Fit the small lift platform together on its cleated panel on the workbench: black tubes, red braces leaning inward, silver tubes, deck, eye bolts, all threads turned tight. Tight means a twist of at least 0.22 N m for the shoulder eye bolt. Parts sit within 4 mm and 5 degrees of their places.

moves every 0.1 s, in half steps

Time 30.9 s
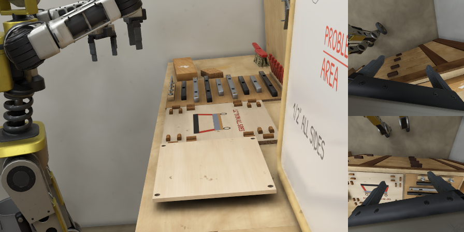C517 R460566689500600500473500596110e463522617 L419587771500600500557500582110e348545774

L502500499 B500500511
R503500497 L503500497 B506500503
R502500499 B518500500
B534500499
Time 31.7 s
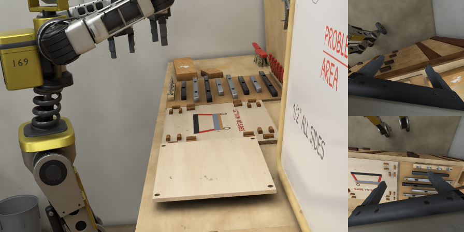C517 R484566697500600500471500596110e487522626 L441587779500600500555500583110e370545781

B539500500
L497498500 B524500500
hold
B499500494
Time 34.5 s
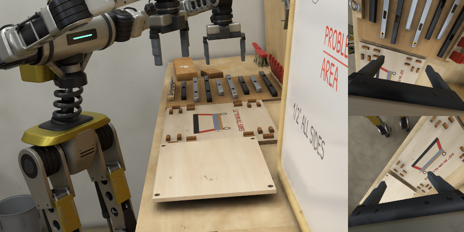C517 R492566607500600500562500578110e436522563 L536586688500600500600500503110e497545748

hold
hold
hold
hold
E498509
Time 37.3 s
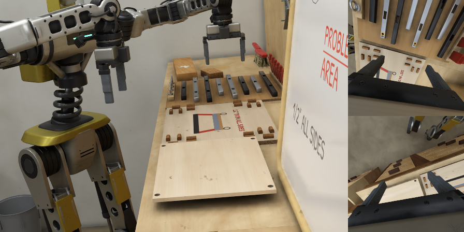C517 R453579567501600500514500599110e391536531 L535586688500600500600500503110e497545748

R425524424500472502500
R427524424500470500500
R427522426500470500500
R434520433500474500500e411514512
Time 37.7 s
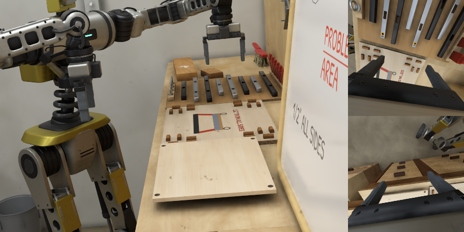C517 R437584550501600501493499600110e369542530 L535586688500600500600500503110e497545748

R445518444498478500500e427506514
R461512460498484502500
R475508475500490502500
R488504487
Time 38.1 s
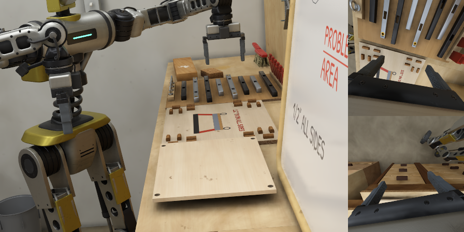C517 R428587541500600501480499598110e357543533 L535586688500600500600500503110e497545748

R498502496
hold
hold
L507504509
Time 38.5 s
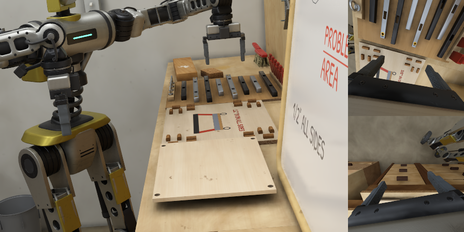C517 R428587541500600501480499598110e357543533 L535587689500600500600500503110e497545748

L518510520500500498487
L532518537500502496500
L546524551501502494463
L558530566501502492500
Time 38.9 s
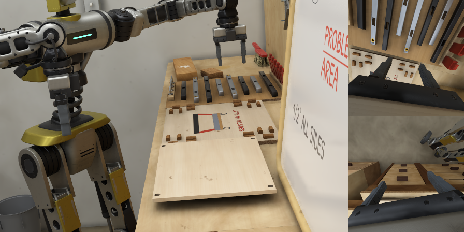C517 R428587541500600501480499598110e357543533 L543591697503600500600497502072e494543750

L565534575499502492474
L567538579499502492500
L569538577501502490487
L569536577501502490500
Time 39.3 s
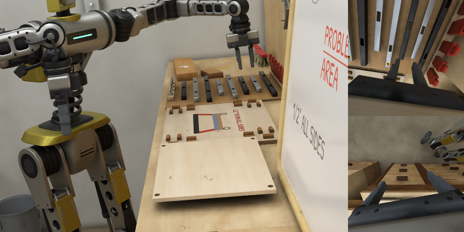C517 R428587541500600501480499598110e357543533 L558599714509600500600491500032e491541752

L569536577501502490500
L567538575501502490500
L565538571501504492500
L553536558501502494500
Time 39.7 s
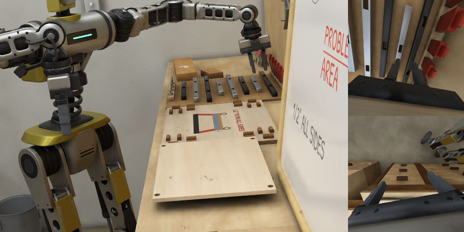C517 R428587541500600501480499598110e357543533 L572607731515599500599485498032e494544750

L541532540499502494497
L525524521
L513514511
L506508503
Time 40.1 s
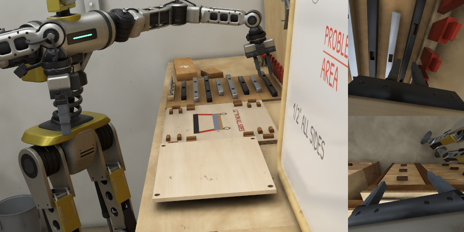C517 R428587541500600501480499598110e357543533 L577612735517599499599483497029e497547747

hold
hold
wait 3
L500510498
L502520498
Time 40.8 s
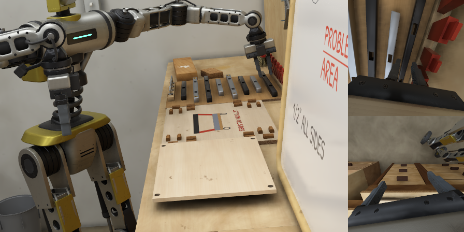C517 R428587541500600501480499598110e357543533 L577613735517599499598483497029e497547747

L504532498500498498500
L506536499
L504526500500500500500
L502514500
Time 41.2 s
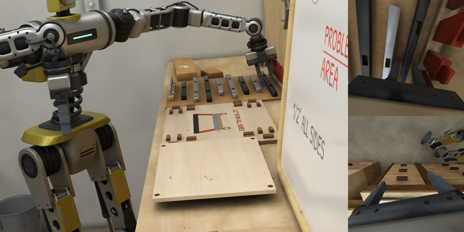C517 R428587541500600501480499598110e357543533 L578619735518598499598482498029e499549746

hold
L500502500
L500500500500500500471
hold
hold
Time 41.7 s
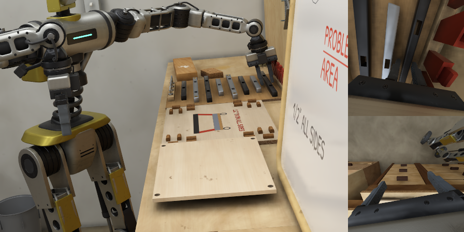C517 R428587541500600501480499598110e357543533 L578620735518598499598482498029e499549746

hold
hold
hold
L502502500
hold
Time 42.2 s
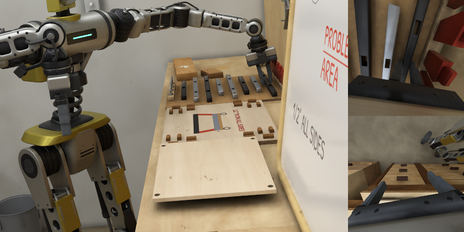C517 R428587541500600501480499598110e357543533 L578619735517598499598483498020e499549746

hold
L500496500
L500488498
L499476490
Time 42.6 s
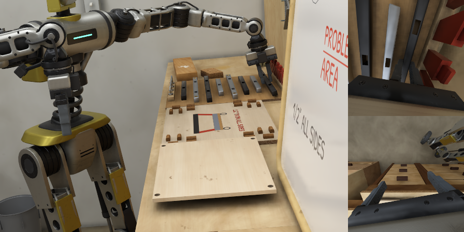C517 R428587541500600501480499598110e357543533 L578618735517598500598483498019e499549746

L494466481500500500500
L487462459500500502500
L482470434500500504500
L480482410500500504500
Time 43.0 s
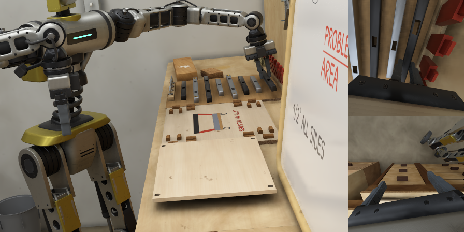C517 R428587541500600500480500598110e357543533 L575612724516599500599484498019e498547747

L478492392498500504500
L475496386499502506500
L473498384499502506500
L475498384499500506500
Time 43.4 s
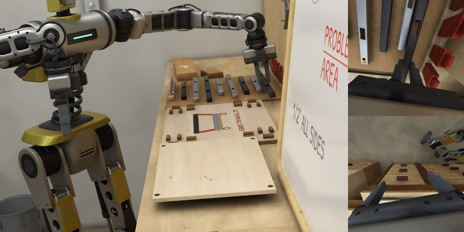C517 R428587541500600500480500598110e357543533 L569611699512599500599488498019e503552741

L475498384501500506500e539522451
L475498384501500506500
L475496384498502504500
L473500386499502506500
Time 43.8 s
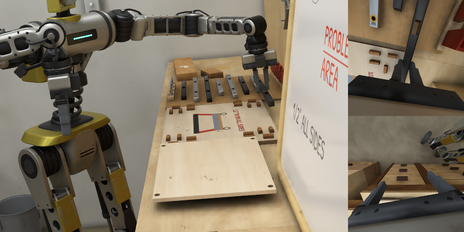C517 R428587541500600501480499598110e357544533 L564611674508600500600492498019e511557730

L473498386499500506500
L475498384498500504500
L475498384498500504500
L473500388501500506500
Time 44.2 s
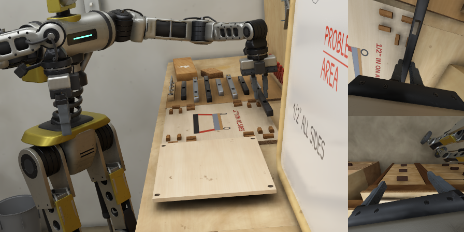C517 R428587541500600500480500598110e357543533 L558611649503600500600497498019e518562713

L476502396
L482504413498502502500e510504430
L485508435498502504500e506500445
L490510463
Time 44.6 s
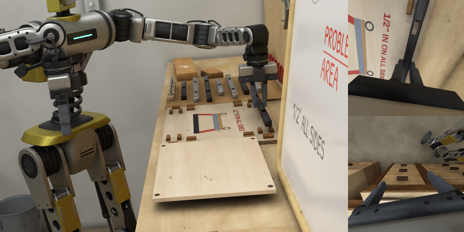C517 R428587541500600500480500598110e357543533 L554613632500600500600500497019e521563696

L496510482
L499504494
hold
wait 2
L500500502
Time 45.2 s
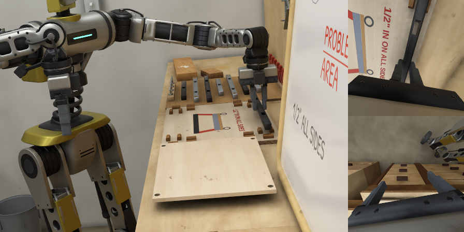C517 R428587541500600501480499598110e357543533 L554614630500600500600500497019e521564694

hold
L498502500
L496504500
L498508500
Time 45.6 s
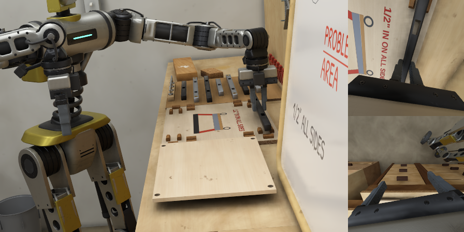C517 R428587541500600501480499598110e357543533 L554615630500600500600500497019e521564695

L500508502
L500510500
L500512500500498500500
L500512500
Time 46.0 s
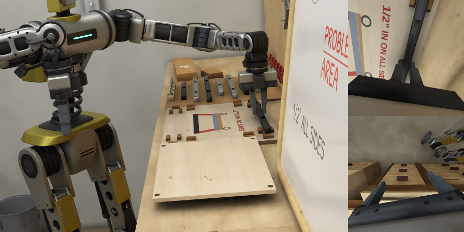C517 R428587541500600501480499598110e357543533 L554617631500600500600500498019e520566694

L500510500
hold
L500500500
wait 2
L500500500500500500513
